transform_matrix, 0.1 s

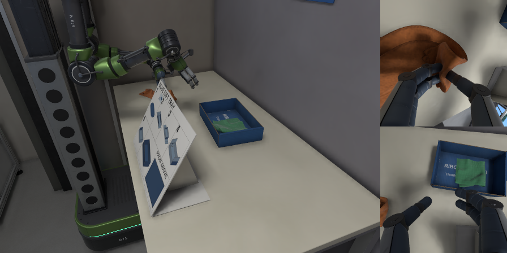R 463 -224 201, 50 0 -87, 16 -98 9, 42, tips 0 -30 145, 12 29 147, -12 29 146. L 382 26 49, 4 -47 -88, 8 -88 48, 2, tips 0 10 144, 12 -10 146, -12 -9 146. Base. Camera 156 -1223 625, 24 81 -53, 95 -30 -4
right matrix: 0.854 0.156 0.497 0.463 0.178 -0.984 0.003 -0.224 0.489 0.086 -0.868 0.201; gripper: 0.042; thumb: 0.000 -0.030 0.145; index: 0.012 0.029 0.147; middle: -0.012 0.029 0.146
left matrix: 0.996 0.077 0.042 0.382 0.087 -0.876 -0.474 0.026 0.001 0.476 -0.880 0.049; gripper: 0.002; thumb: 0.000 0.010 0.144; index: 0.012 -0.010 0.146; middle: -0.012 -0.009 0.146
base: 0.000 0.000 0.000

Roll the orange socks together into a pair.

right gripper: 0.043; thumb: 0.000 -0.031 0.146; middle: -0.012 0.030 0.147
left matrix: 0.994 0.087 0.066 0.382 0.109 -0.798 -0.592 0.035 0.001 0.596 -0.803 0.045; gripper: 0.000; thumb: 0.000 -0.002 0.138; index: 0.012 0.000 0.141; middle: -0.012 0.001 0.141
